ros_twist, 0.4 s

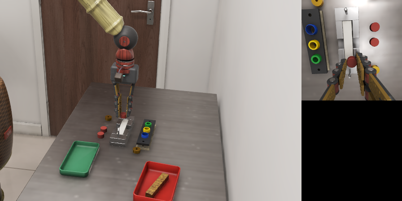R 645 23 76, 0 0 -100, -100 6 0, 22. Camera 821 -1221 747, -6 89 -45, 99 9 5

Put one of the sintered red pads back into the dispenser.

twist: {linear: {x: 0.012, y: -0.002, z: -0.019}, angular: {x: 0.00, y: 0.00, z: 0.00}}
gripper: {position: 0.020}
